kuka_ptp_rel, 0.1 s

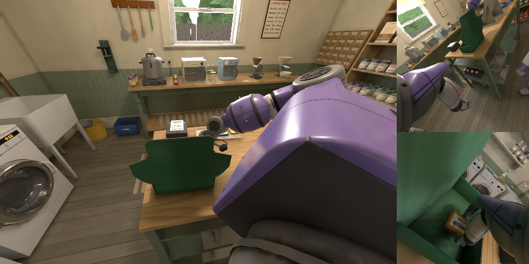R joints 35 99 -48 113 116 -25 -53, 365 -378 925, 6 -6 -100, 68 73 -1, 30, tips 15 16 124, 15 78 125, 6 44 63, -10 43 56. L joints 67 50 -30 88 99 -92 -54, 478 239 1035, -5 -9 -99, -16 98 -8, 22, tips 15 -21 124, 15 -73 125, 7 -43 74, -10 -40 66. Torso joints 482. Base. Head -54 36. Camera 111 -71 1389, 47 -66 -58, -81 -58 0

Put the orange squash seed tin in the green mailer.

R: PTP_REL {A1 -0.26, A2 -0.67, A3 -0.18, A4 -0.47, A5 -0.43, A6 0.24, A7 -0.12}
R: GRIP(14.4)
L: PTP_REL {A1 0.03, A2 -0.05, A3 -0.04, A4 -0.04, A5 -0.03, A6 0.00, A7 0.01}
L: GRIP(21.7)
